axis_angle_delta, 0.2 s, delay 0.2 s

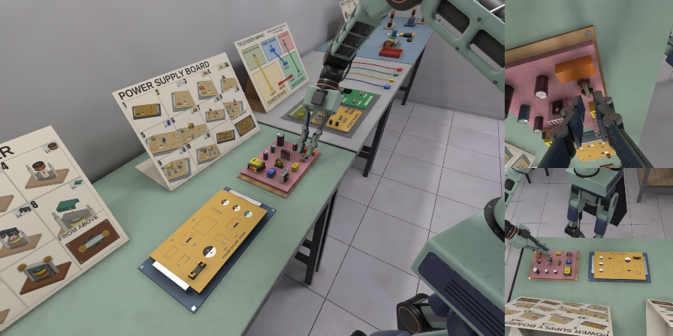R 535 62 55, -29 50 -82, -87 -50 0, 16. Base. Camera -6 490 528, 71 -32 -63, -43 -90 -3

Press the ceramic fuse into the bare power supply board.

position: -0.1 0.0 -1.1
base: 0.0 0.0 0.0
